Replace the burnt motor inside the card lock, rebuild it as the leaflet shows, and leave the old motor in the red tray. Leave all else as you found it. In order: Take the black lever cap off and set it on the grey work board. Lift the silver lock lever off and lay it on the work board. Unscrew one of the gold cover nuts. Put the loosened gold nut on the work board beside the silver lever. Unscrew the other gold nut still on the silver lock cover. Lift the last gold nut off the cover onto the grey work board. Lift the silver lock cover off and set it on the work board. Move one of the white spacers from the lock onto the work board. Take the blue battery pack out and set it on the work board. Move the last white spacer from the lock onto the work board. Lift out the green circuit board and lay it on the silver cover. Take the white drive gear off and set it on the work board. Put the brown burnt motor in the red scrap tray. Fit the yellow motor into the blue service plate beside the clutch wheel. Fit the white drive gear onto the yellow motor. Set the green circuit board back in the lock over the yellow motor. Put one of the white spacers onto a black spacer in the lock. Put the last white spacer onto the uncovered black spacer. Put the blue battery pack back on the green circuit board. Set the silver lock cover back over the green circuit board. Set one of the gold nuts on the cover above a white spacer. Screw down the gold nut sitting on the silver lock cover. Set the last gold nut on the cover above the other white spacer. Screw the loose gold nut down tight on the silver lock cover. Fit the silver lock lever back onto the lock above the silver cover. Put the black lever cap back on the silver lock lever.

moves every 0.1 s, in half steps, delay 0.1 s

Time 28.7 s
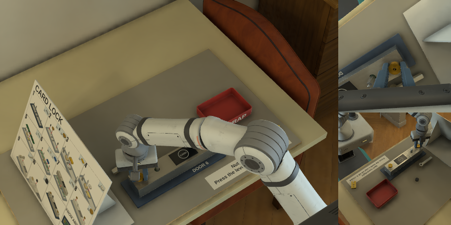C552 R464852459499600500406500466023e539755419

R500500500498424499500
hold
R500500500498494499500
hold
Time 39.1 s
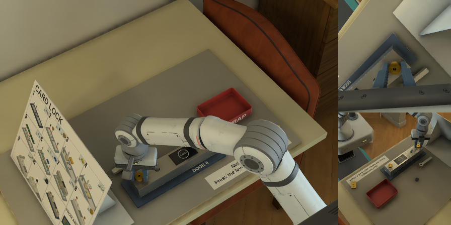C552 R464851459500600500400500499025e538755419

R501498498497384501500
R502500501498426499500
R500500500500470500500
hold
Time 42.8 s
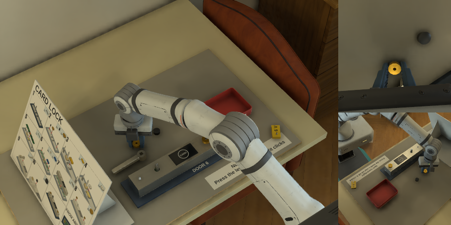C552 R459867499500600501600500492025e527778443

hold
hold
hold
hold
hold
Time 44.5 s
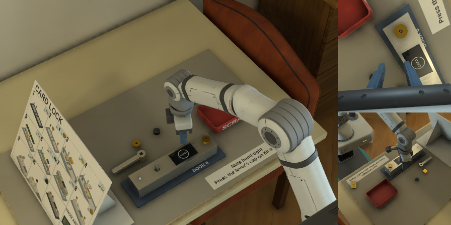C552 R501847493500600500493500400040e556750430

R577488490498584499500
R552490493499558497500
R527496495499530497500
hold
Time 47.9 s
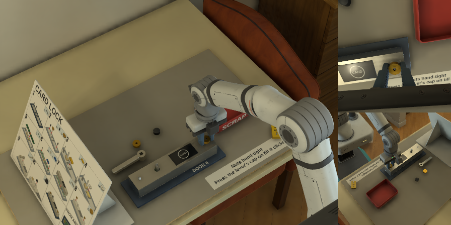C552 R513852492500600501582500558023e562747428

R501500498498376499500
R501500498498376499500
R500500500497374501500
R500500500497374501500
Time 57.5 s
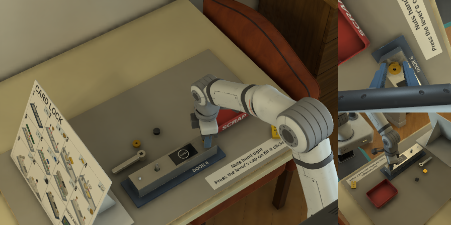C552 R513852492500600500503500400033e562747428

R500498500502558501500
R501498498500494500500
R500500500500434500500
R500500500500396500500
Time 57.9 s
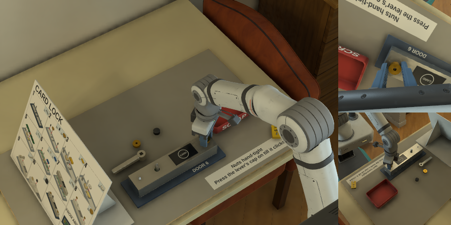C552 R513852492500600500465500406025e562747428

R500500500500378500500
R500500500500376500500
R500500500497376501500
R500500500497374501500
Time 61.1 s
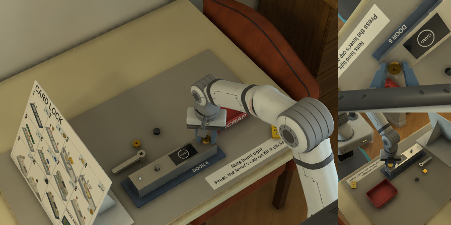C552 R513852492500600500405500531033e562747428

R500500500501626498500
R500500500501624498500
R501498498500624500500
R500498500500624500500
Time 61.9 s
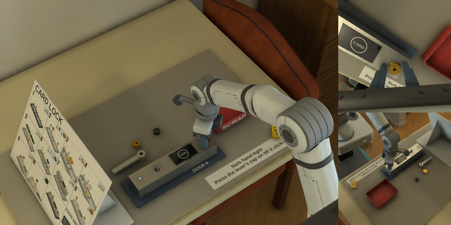C552 R513852492500600500542500591033e562747428

R500500500502624501500
R501500498501624498500
R500498500501624498500
R500500500500624500500
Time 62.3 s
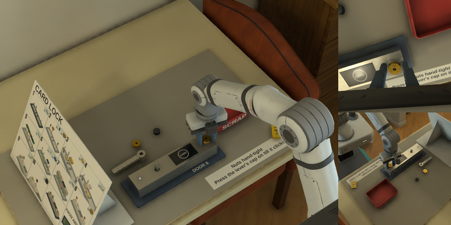C552 R513852492500600500597500524033e562747428

R500500500500626500500
R502500501500626500500
R500500500501624498500
R501498498503624499500
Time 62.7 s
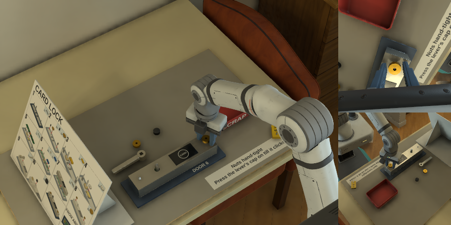C552 R513852492500600500579500439033e562747428

R501500498503624499500
R500500500500624500500
R500500500500624500500
R500498500501614498482
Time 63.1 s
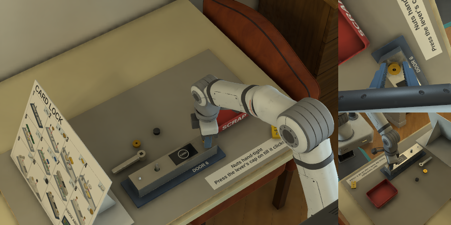C552 R513852492500600500492500400033e562747428

R500498500501560498500
R500500500500494500500
R500500500499434502500
R500500500499394502500
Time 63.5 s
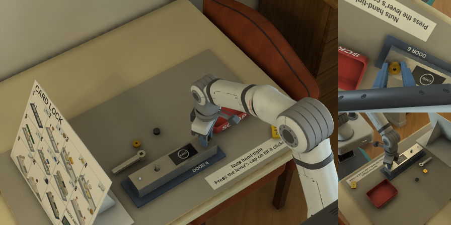C552 R513852492500600500460500408025e562747428

R500500500499378502500
R500500500499376502500
R500500500499376502500
R500500500498374499500
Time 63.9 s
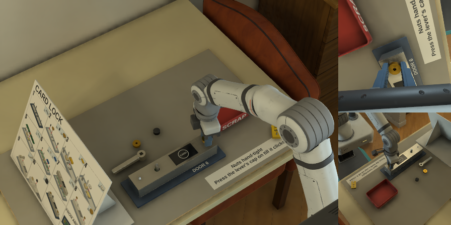C552 R513852492500600500538500408024e562747428

R500500500498374499500
R501500498497376501500
R501500498497376501500
R501500498500376500500
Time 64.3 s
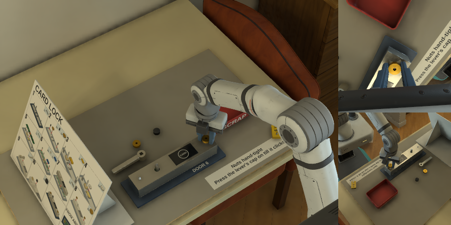C552 R513852492500600500596500472024e562747428

R501500498500374500500
R501500498498374499500
R501500498498376499500
R501500498497376501500
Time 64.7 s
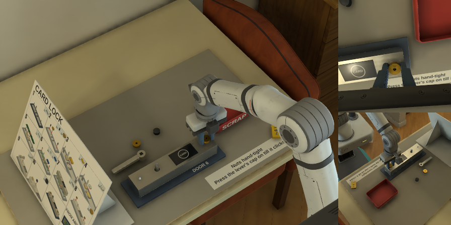C552 R513852492500600500575500567024e562747428

R501500498497376501500
R503500499497376501500
R503500499500374500500
R503500499500374500500
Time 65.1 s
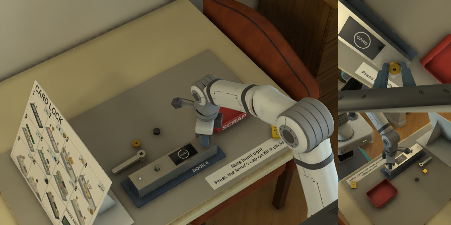C552 R513852492500600500507500600024e562747428

R503500499498376499500
R502500501498376499500
R502500501498374499500
R502500501499374502500
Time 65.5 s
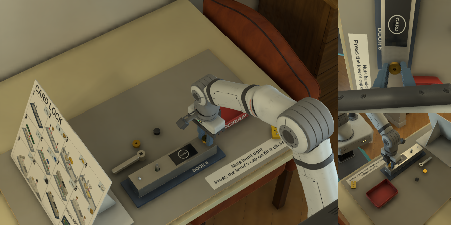C552 R513852492500600500426500567024e562747428

R502500501499376502500
R502500501500384500500
R502500501500426500500
R500500500500470500500
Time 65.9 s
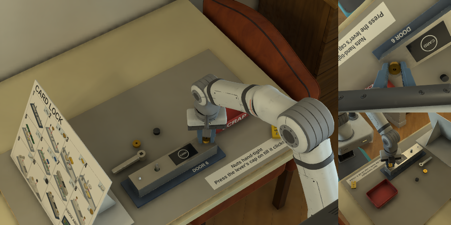C552 R513852492500600500402500479024e562747428

hold
hold
R500500500500516500510
R500500500500538500509
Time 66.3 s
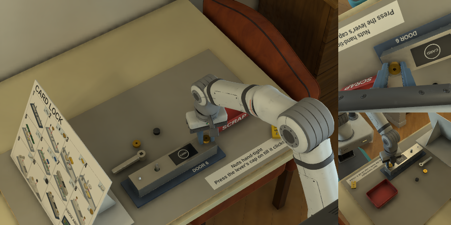C552 R513852492500600500403500474024e562747428

R500500500500574500500
R500500500501604498500
R500500500501622498500
R500500500500624500500
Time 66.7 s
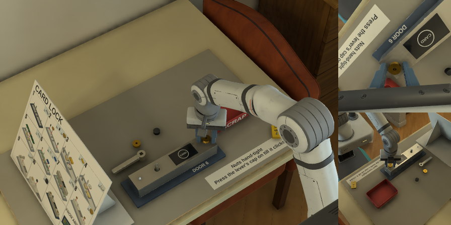C552 R513852492500600500402500521033e562747428

R502500501500624500500
R500500500501624498500
R500500500501626498500
R500500500501626498500
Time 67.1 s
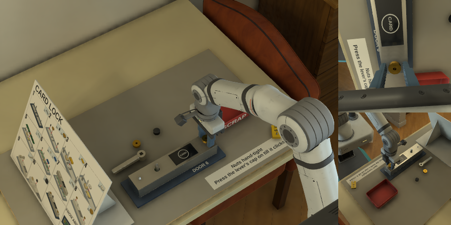C552 R513852492500600500455500589033e562747428

R500498500501626498500
R500498500503624499500
R500500500502624501500
R501500498500624500500
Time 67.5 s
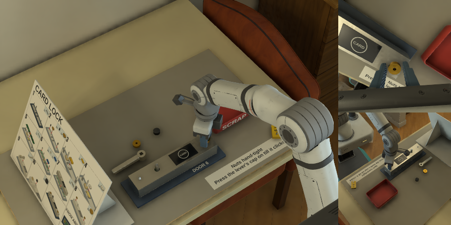C552 R513852492500600500552499586033e562747428

R500500500500624500500
R500500500501624498500
R500500500501626498500
R500500500500626500500
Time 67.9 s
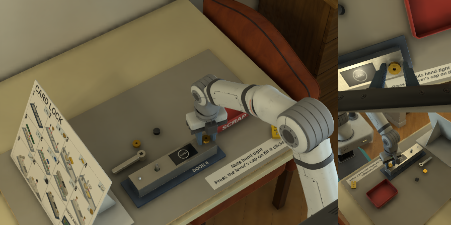C552 R513852492500600500599500513033e562747428

R500500500502624501500
R501498498503624499500
R500498500501624498500
R500500500500614500481
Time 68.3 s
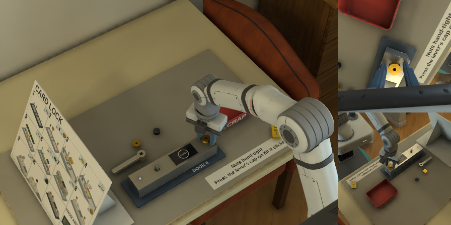C552 R513852492500600500572500431033e562747428

R500500500500560500500
R501500498500494500500
R500498500500432500500
R500498500499396502500
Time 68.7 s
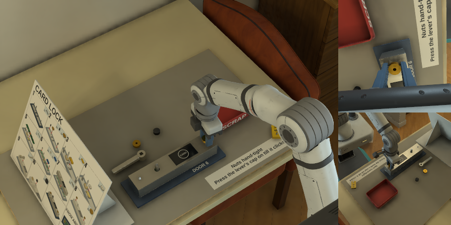C552 R513852492500600500551500414025e562747428

R500498500499378502500
R500498500499376502500
R501498498500376500500
R501496498500376500500
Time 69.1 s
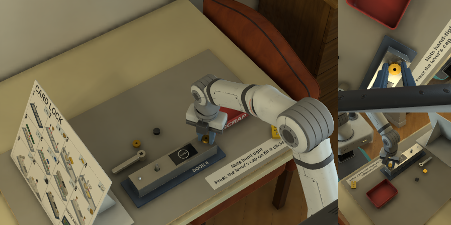C552 R513852492500600500596500472025e562747428

R501496498497374501500
R501496498497374501500
R501496498499374502500
R501496498499376502500
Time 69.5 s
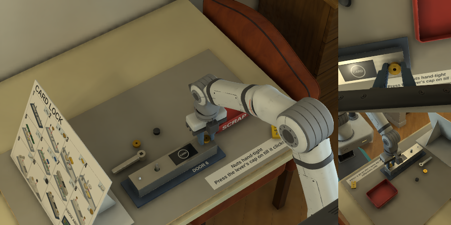C552 R513852492500600500575500566025e562747428

R501496498500376500500
R501496498500376500500
R503494499497374501500
R503494499498374499500
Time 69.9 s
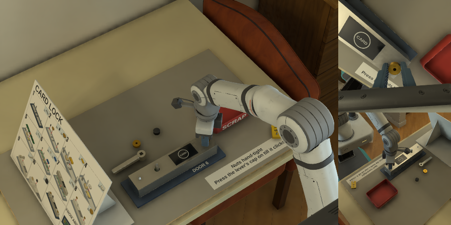C552 R513852492500600501507500600025e562747427

R502494501500376500500
R502494501499376502500
R502494501499376502500
R502494501500374500500
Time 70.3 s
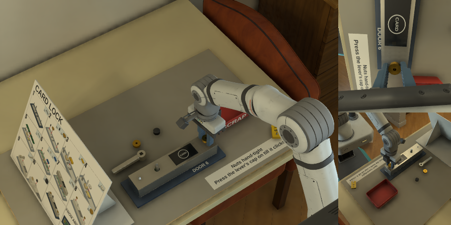C552 R513851492500600500426500567025e562747428

R500498500500374500500
R500498500500384500500
R500500500500426500500
R500500500500470500500
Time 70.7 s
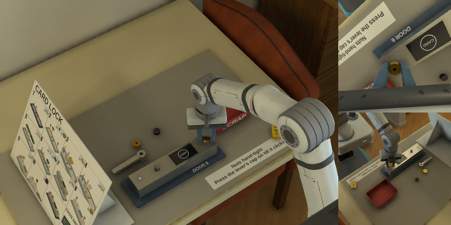C552 R513851492500600500401500486025e562747427

hold
hold
R501486498
R503470499500502500500
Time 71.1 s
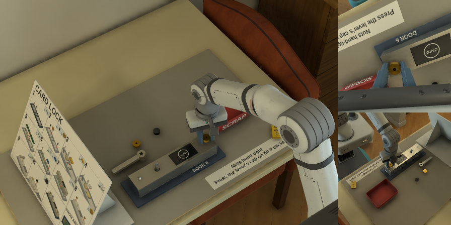C552 R513851492500600500404500473025e563747427

R508454503500510500500
R517454506500526500500
R538488515500556500500
R558530520500584500500
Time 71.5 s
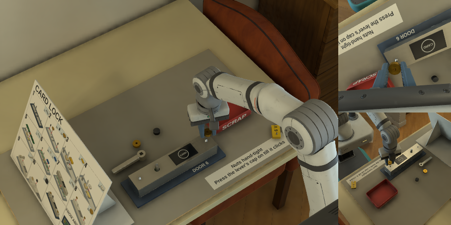C552 R515842493500600500401500486025e566745425

R564568522500592500500
R558584520500586500500
R545588514501566498500
R533582511501546498500
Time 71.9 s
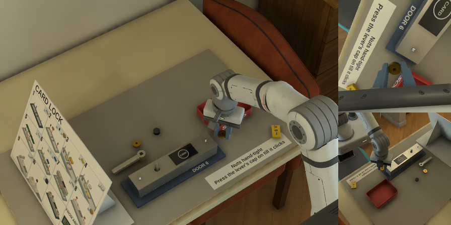C552 R528857497499600500412499547025e567747431

R516556505500524500500
R506530502
R500510500
R500502500
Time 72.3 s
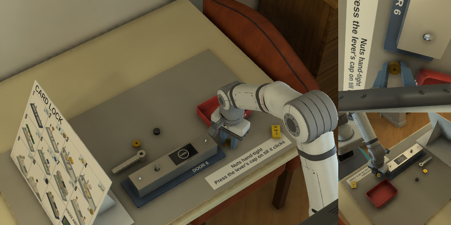C552 R531867498499600499420500560025e566749435

R500502500
hold
R500502500501500498515
hold
R500498500
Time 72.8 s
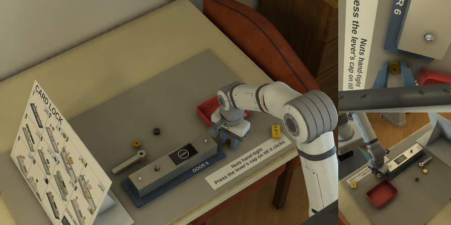C552 R531867498500600500420500560033e566750435

hold
hold
hold
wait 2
R500480500
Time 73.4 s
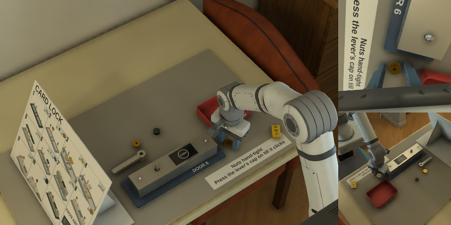C552 R531867498500600500420500560040e566749435

R500456500
R500422500
R495406497500502500500
R475416487500506500500
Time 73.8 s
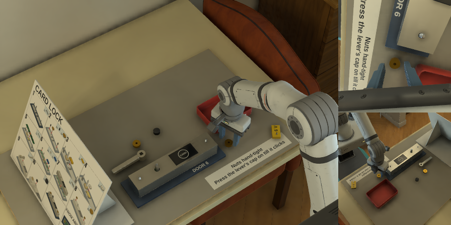C552 R531858499500600500420500560040e568747431

R451444473500512500538
R423478461498518499500
R408500451500522500500
R399512446500522500500
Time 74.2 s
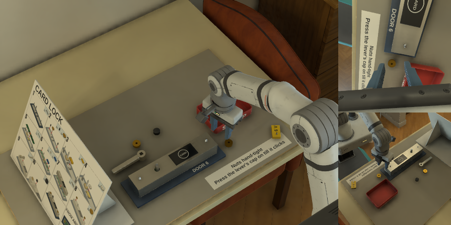C552 R519846492500600500426500567049e566745424

R398512445500524500500
R398512447500524500500
R404512449500522500500
R424510459499518502500
